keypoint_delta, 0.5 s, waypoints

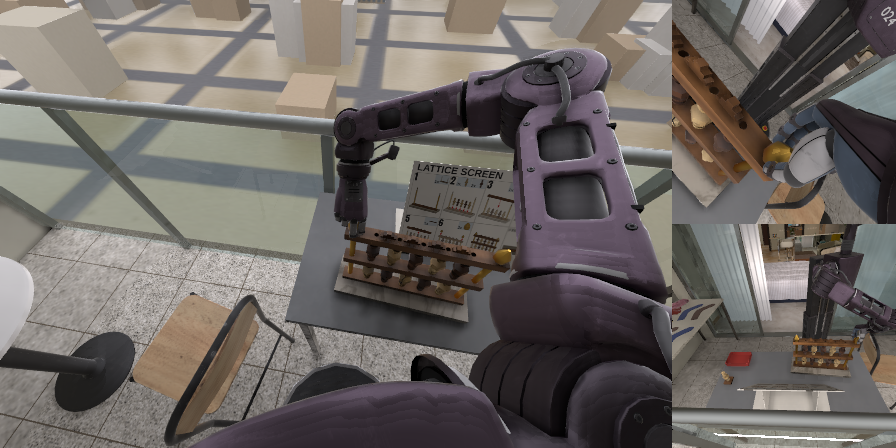R 42 441 313, -2 100 8, -3 8 -100, 20, tips 15 22 105, 20 54 105, 5 55 105, -9 36 47, -18 35 43. Base. Head -15 54. Camera 723, 0 81 58, 100 0 0

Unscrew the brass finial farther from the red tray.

R504497506467502467510499517t496512496i499494499m500494498r500500500l500500500
